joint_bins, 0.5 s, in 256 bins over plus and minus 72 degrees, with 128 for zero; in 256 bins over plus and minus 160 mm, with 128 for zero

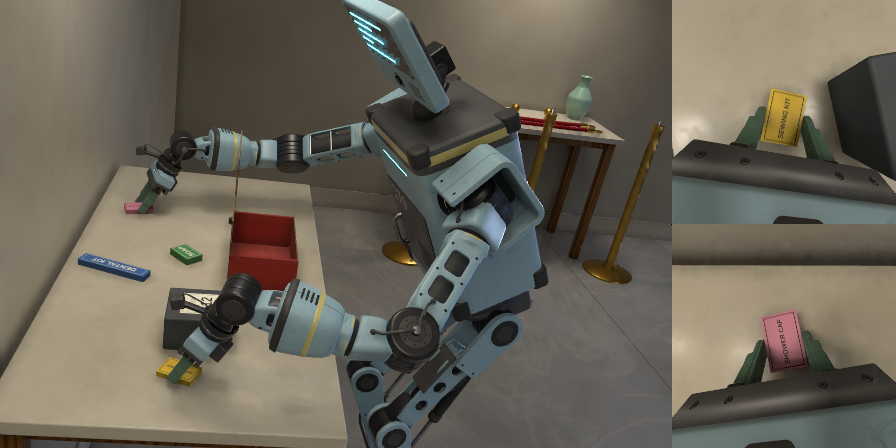R joints 80 34 -35 53 -129 64 -6, 720 -423 817, 51 7 -86, 13 -99 0, 49. L joints 70 41 -38 81 -121 71 -10, 642 318 818, 41 -24 -88, -52 -86 -1, 49. Torso joints 409. Base. Camera 732 1368 1627, -28 -87 -41, -96 25 15

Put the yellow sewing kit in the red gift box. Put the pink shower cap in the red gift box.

131 132 128 137 129 137 133 104 132 131 129 134 131 136 132 105 128 128 128 128
